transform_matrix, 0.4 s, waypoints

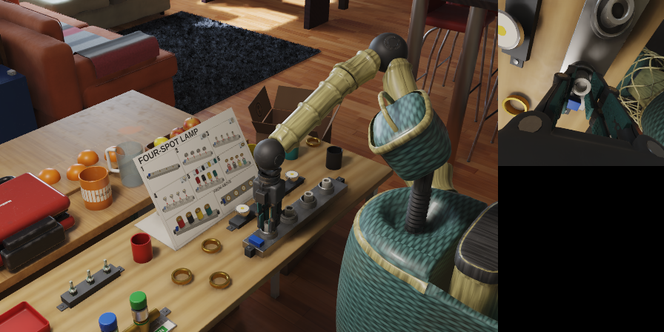R 500 -41 75, 0 0 -100, -99 -12 0, 24. Base. Camera -328 1010 1120, 55 -64 -54, -76 -65 -1
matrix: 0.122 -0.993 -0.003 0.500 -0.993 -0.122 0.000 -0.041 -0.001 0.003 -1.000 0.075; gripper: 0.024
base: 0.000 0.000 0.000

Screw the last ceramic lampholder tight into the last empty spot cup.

matrix: 0.121 -0.993 0.000 0.499 -0.993 -0.121 -0.005 -0.041 0.006 0.000 -1.000 0.072; gripper: 0.037
base: 0.000 0.000 0.001
